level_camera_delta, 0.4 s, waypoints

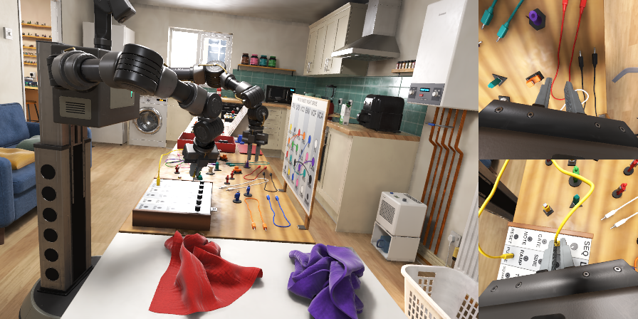R -127 326 1106, -23 84 49, 91 0 41, 9. L 96 337 1460, 0 100 0, 90 0 -44, 26. Base. Camera 1215, 2 23 97, 100 -10 0

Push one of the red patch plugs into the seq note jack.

R499502499500500500492 L500500500
